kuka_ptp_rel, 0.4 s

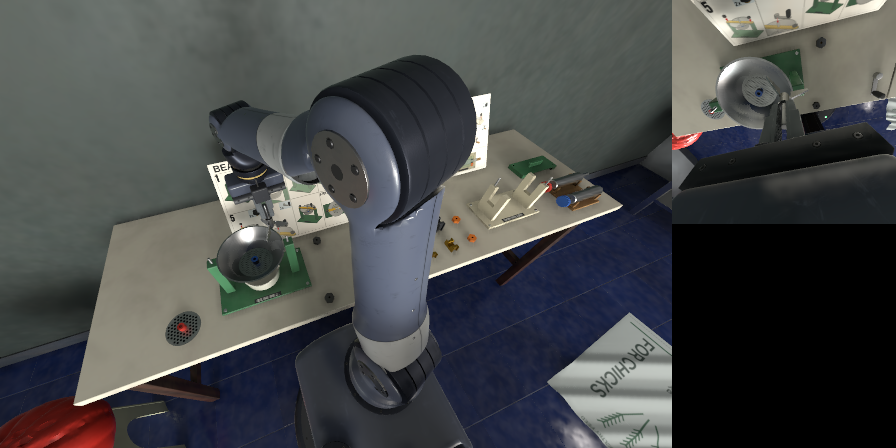R joints -21 20 87 -1 73 17, 442 142 281, 0 -1 -100, 8 -100 1, 9. Torso joints 523. Base. Camera 11 127 742, 58 -22 -79, -36 -93 0

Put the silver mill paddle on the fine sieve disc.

PTP_REL {A1 -8.13, A2 4.76, A3 2.61, A4 -0.03, A5 -7.56, A6 9.35}
GRIP(0.0)
